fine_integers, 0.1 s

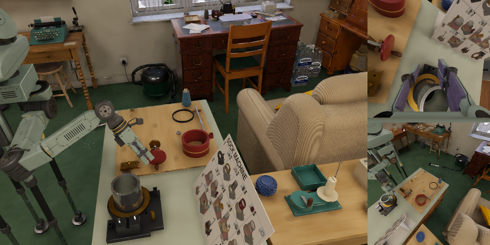R 672 -334 178, 49 -23 -84, 25 -89 38, 43. Base. Camera 720 -1187 942, 11 80 -59, 98 -17 -5
67184,-33445,17844,26975,4844,6565,4253,0,0,0

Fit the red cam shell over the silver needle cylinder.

69388,-31419,17849,25956,6799,6201,3550,-3,7,1
